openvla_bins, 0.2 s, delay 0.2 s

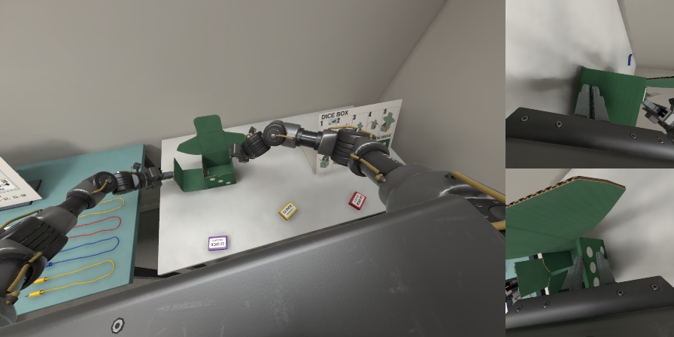R -82 -58 806, -48 14 87, 88 9 47, 24. L -364 27 822, 64 -15 75, 58 -55 -60, 4. Base. Camera 766, 0 -55 -84

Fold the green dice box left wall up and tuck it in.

128 128 128 128 128 128 55 137 123 125 130 132 125 106 128 128 128
